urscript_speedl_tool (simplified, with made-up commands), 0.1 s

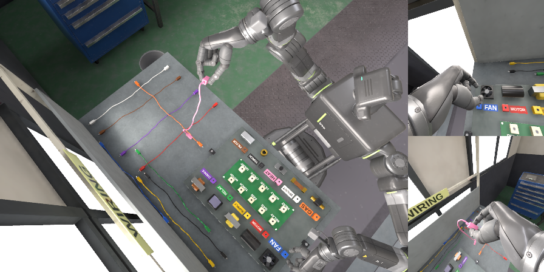R 3 529 344, -27 79 -55, -89 0 45, 1, tips 16 36 124, 16 58 125, 7 45 63, -10 43 56, -22 42 51. L 308 986 -119, -34 93 15, 39 0 92, 11, tips 15 -28 124, 15 -65 125, 6 -44 74, -10 -40 66, -22 -39 60. Base. Camera 1169, -1 94 33, 100 1 0

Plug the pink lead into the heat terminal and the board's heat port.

right: speedl(in_tool([-0.029, 0.119, -0.021, -0.03, 0.01, -0.01]), a=5)
right: rq_move(254)
right: set_thumb([0.000, 0.000, 0.000])
right: set_index([0.000, 0.000, 0.000])
right: set_middle([0.000, 0.000, 0.000])
right: set_ring([0.000, 0.000, 0.000])
right: set_little([0.000, 0.000, 0.000])
left: speedl(in_tool([0.000, 0.000, 0.000, 0.00, 0.00, 0.00]), a=5)
left: rq_move(224)
left: set_thumb([0.000, 0.000, 0.000])
left: set_index([0.000, 0.000, 0.000])
left: set_middle([0.000, 0.000, 0.000])
left: set_ring([0.000, 0.000, 0.000])
left: set_little([0.000, 0.000, 0.000])
set_base([0.000, 0.000, 0.00])
